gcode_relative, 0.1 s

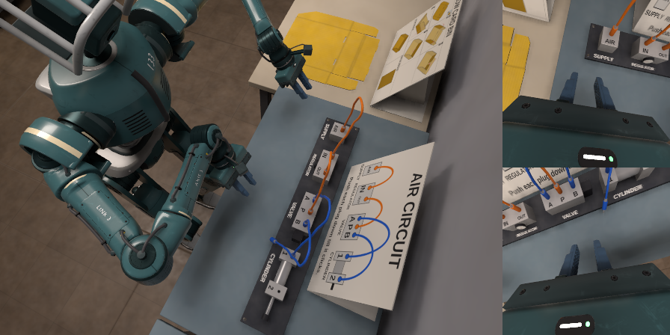R 410 -48 999, 49 -5 -87, -12 -99 -1, 28. L 436 348 971, 61 -1 -79, -1 -100 0, 32. Base. Camera 604 -342 1836, -22 38 -90, 91 41 -5

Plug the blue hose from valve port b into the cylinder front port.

T1 G91 G1 X12.3 Y-13.9 Z-3.1 A2.1 B0.3 C0.5 S32.2
